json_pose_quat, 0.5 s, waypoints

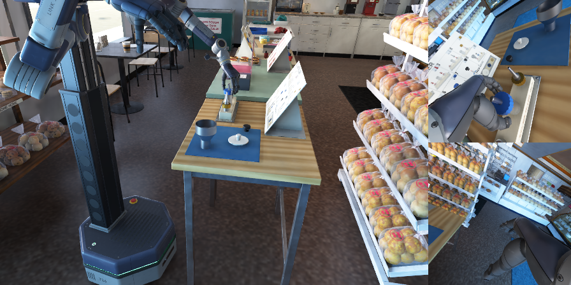R 492 -359 1323, 17 21 -96, 98 8 19, 96, tips 15 -12 123, 21 106 124, 4 106 125, -13 107 122, -28 104 102. L 424 461 947, -1 0 -100, -85 53 1, 62, tips 15 -8 124, 24 -85 125, 6 -85 125, -10 -41 64, -22 -39 56. Base. Camera 850 -998 1460, -28 83 -48, 94 34 2
{"right": {"position": [0.492, -0.359, 1.323], "rotation": [0.009, -0.666, -0.733, -0.136], "gripper": 0.096, "thumb": [0.015, -0.012, 0.123], "index": [0.021, 0.106, 0.124], "middle": [0.004, 0.106, 0.125], "ring": [-0.013, 0.107, 0.122], "little": [-0.028, 0.104, 0.102]}, "left": {"position": [0.424, 0.461, 0.947], "rotation": [0.006, 0.485, -0.874, -0.004], "gripper": 0.062, "thumb": [0.015, -0.008, 0.124], "index": [0.024, -0.085, 0.125], "middle": [0.006, -0.085, 0.125], "ring": [-0.010, -0.041, 0.064], "little": [-0.022, -0.039, 0.056]}, "base": [0.000, 0.000, 0.000]}

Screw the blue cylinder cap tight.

{"right": {"position": [0.492, -0.359, 1.322], "rotation": [0.010, -0.666, -0.733, -0.136]}, "left": {"position": [0.424, 0.460, 0.947], "rotation": [0.002, 0.767, -0.642, 0.001], "thumb": [0.014, -0.008, 0.124], "ring": [-0.010, -0.040, 0.066], "little": [-0.022, -0.039, 0.059]}}
